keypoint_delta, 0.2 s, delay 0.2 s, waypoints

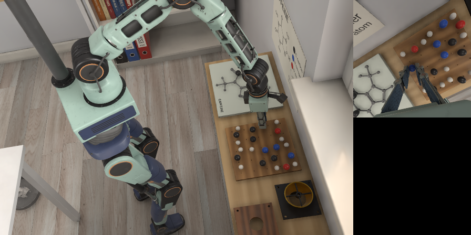R 127 1213 791, 10 99 -2, -18 0 -98, 21. Base. Camera 1260, -13 81 57, 99 16 0

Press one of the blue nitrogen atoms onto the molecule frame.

R495464554496501481503501521 B500501500
